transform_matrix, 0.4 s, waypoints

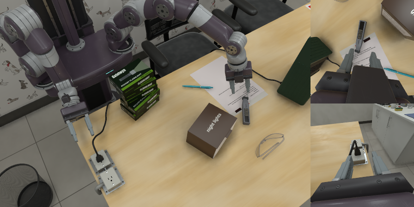R 412 -161 98, 93 -12 -35, -8 -99 12, 52. L 580 462 123, 28 15 -95, -61 -73 -30, 46. Camera 944 -145 954, -49 28 -83, 53 85 -3
right matrix: 0.362 -0.078 0.929 0.412 0.083 -0.990 -0.116 -0.161 0.929 0.119 -0.351 0.098; gripper: 0.052
left matrix: 0.740 -0.610 0.283 0.580 -0.663 -0.734 0.151 0.462 0.115 -0.299 -0.947 0.123; gripper: 0.046

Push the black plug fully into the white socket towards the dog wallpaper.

right matrix: 0.438 -0.076 0.896 0.405 0.077 -0.990 -0.122 -0.169 0.896 0.122 -0.428 0.123
left matrix: 0.740 -0.610 0.284 0.581 -0.663 -0.733 0.151 0.461 0.116 -0.300 -0.947 0.123
